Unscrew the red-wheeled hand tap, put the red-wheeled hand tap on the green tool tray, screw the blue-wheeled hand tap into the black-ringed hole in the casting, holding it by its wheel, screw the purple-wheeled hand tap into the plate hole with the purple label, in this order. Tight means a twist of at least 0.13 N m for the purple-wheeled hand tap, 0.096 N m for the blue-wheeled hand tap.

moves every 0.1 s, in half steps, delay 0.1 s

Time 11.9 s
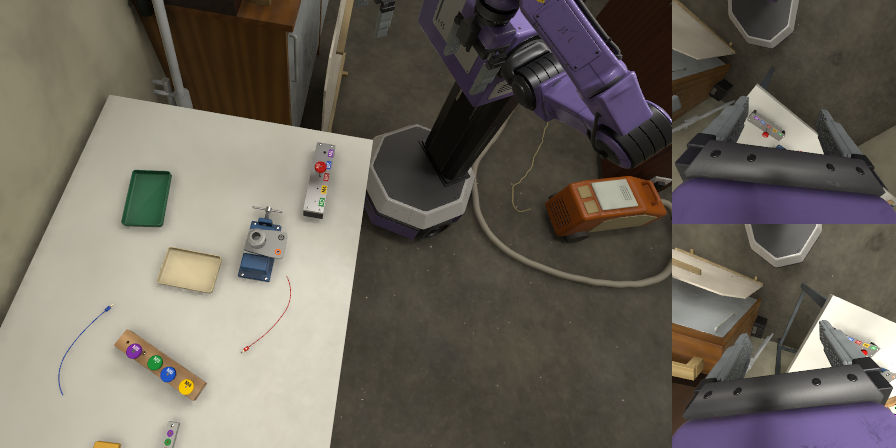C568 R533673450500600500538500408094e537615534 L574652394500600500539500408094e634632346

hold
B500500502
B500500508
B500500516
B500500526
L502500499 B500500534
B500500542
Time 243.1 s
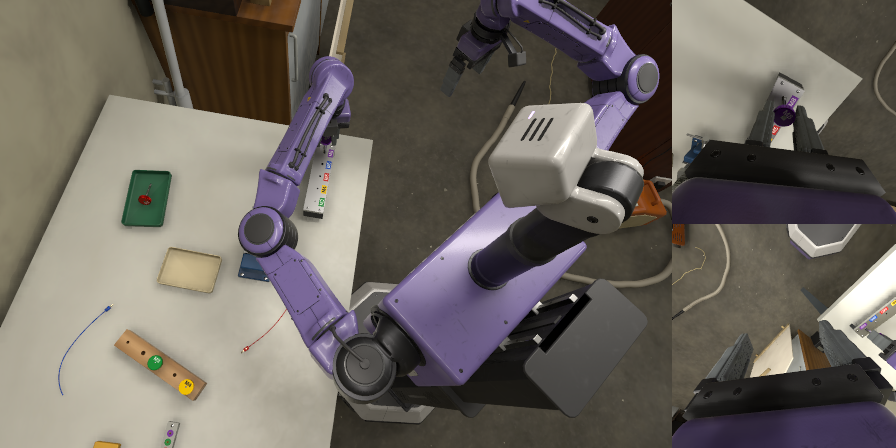C568 R583673408500600500425500434094e658651392 L509715393500600500600500509029e481678316

L500500500500574500500
L499500498500576500500
L499500498500576500500e509520504
L499500498500576500500
L500500500500562500500
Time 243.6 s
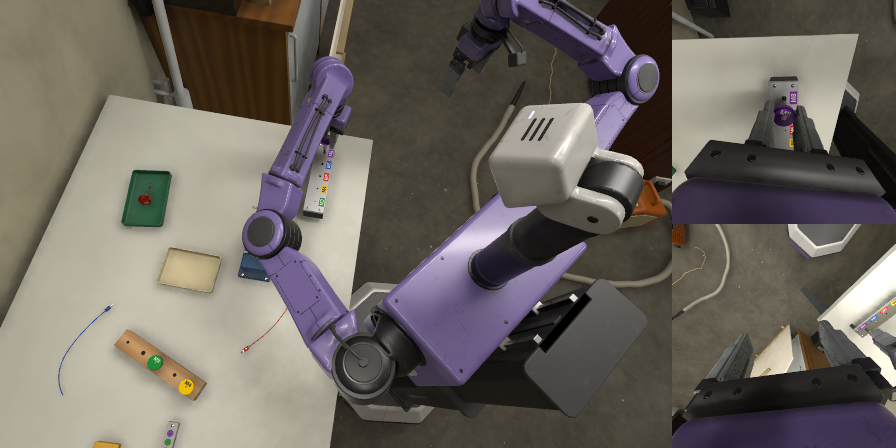C568 R583673408500600500425500434094e658651392 L509715393500600500591500459029e482682316

L500500500500540500500
hold
hold
hold
hold
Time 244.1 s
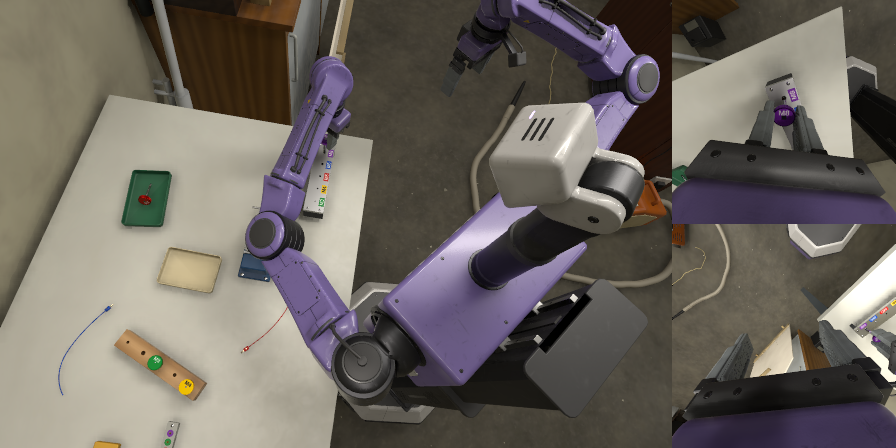C568 R583673408500600500425500434094e658651392 L509715393500600500577500436029e483684316

hold
hold
L500502500
hold
hold
L500502500500502500515
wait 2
L499500498
L499498498
L499488498
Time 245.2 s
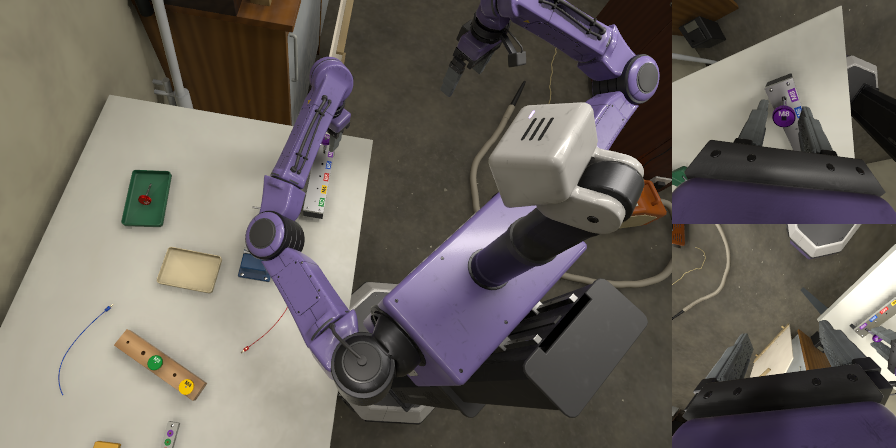C568 R583673408500600500425500434094e658651392 L509715393500600500576500435044e483684316

L500470500e504486507
L500438500e498450508
L500410500500500500540e499426510
L500386500500500500540
L500378500500500500529
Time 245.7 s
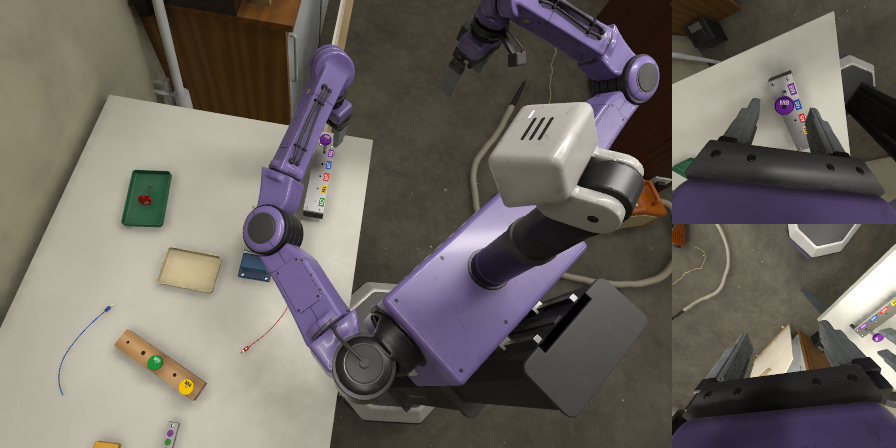C568 R583673408500600500425500434094e658651392 L509705393500600500576500435080e483678317

L500386500
L502402499e514414501
L500430500e512434497
L499452498
L499474498
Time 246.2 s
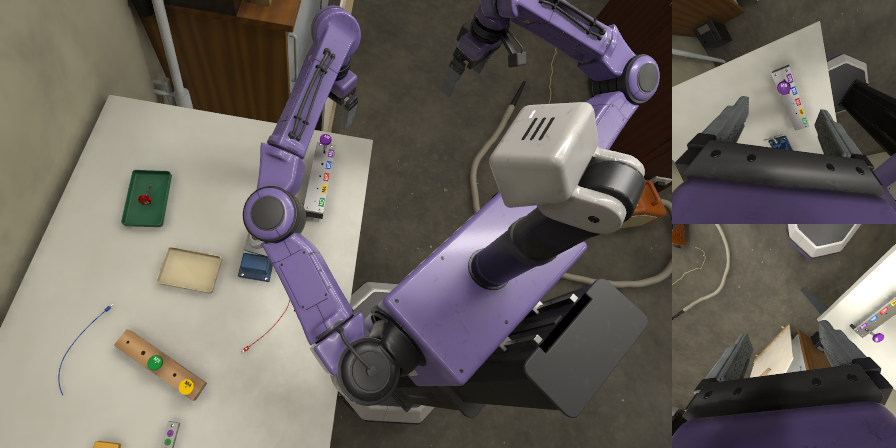C568 R583673408500600500425500434094e658651392 L509685393500600500576500435094e485660318

hold
hold
hold
hold
L500500500
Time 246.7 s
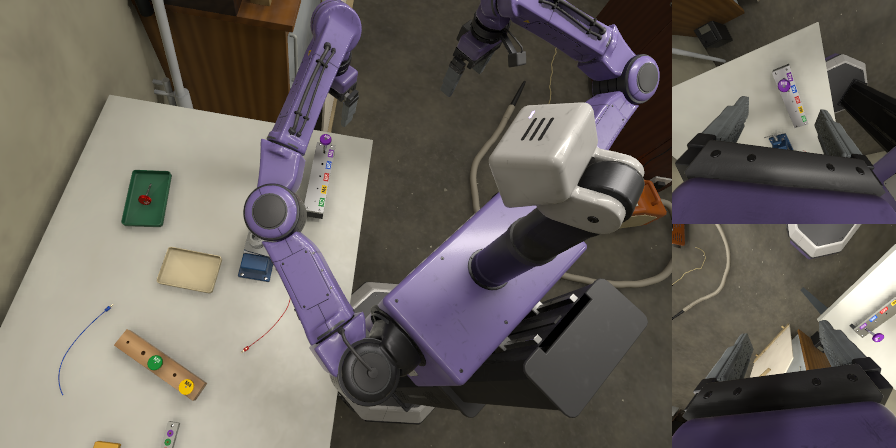C568 R583673408500600500425500434094e658651392 L509683393500600500576500435094e486657317

hold
hold
hold
hold
hold
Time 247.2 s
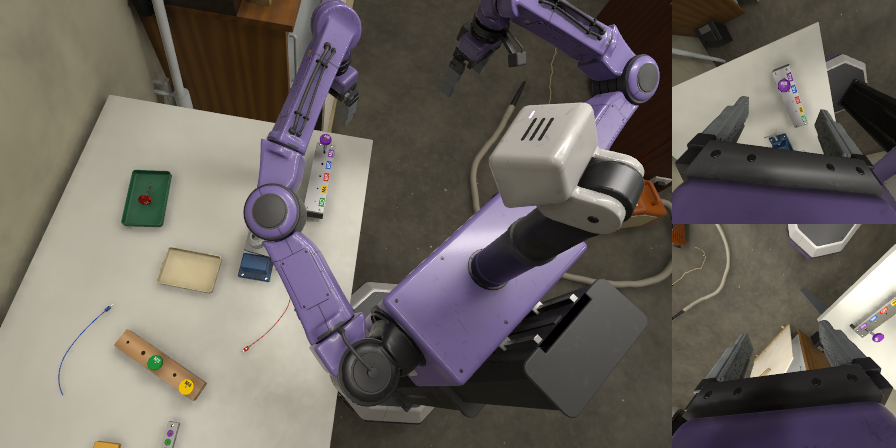C568 R583673408500600500425500434094e658651392 L509683393500600500576500435094e486657317

done
